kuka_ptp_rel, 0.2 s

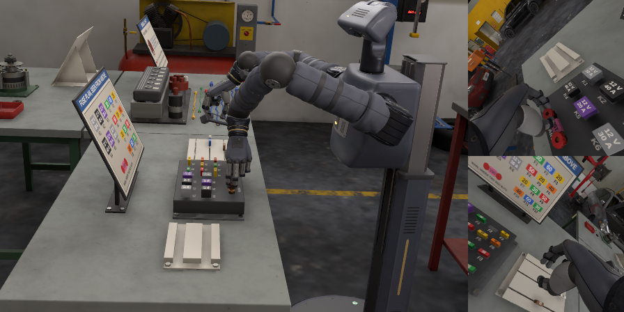R joints 96 78 -86 126 -113 74 -125, 480 -320 983, 0 0 -100, 100 -7 0, 23, tips 14 28 124, 24 66 125, 6 65 125, -10 40 66, -22 39 60. L joints 115 -2 -127 95 109 -89 167, 461 54 886, -1 0 -100, -8 -100 0, 16, tips 17 -33 124, 24 -64 125, 6 -66 125, -10 -40 61, -21 -40 55. Torso joints 629. Base. Camera 657 1616 1554, -12 -93 -35, -99 11 5

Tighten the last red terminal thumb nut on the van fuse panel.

R: PTP_REL {A1 -0.17, A2 0.03, A3 -0.12, A4 -0.06, A5 -0.16, A6 -0.22, A7 0.01}
R: GRIP(22.5)
L: PTP_REL {A1 -4.15, A2 6.54, A3 6.25, A4 9.45, A5 -18.28, A6 -2.34, A7 -10.78}
L: GRIP(1.6)
L: SET_thumb({thumb_x -0.9, thumb_y -2.4, thumb_z -1.2})
L: SET_index({index_x -0.1, index_y 1.2, index_z -0.5})
L: SET_ring({ring_x 0.0, ring_y 0.0, ring_z -1.5})
L: SET_little({little_x -0.2, little_y 0.1, little_z -1.0})
SET_torso({t1 1.2})
